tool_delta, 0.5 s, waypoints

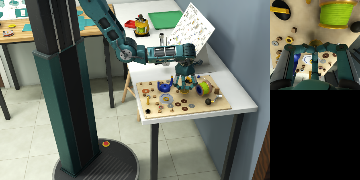R 217 835 1192, 2 100 -3, -3 -3 -100, 5, tips 0 -9 136, 12 7 136, -8 5 136. Base. Camera 883, -2 57 82, 100 3 0

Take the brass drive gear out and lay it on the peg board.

R500500522503497501495t500509493i484491487m515492486 B500500500
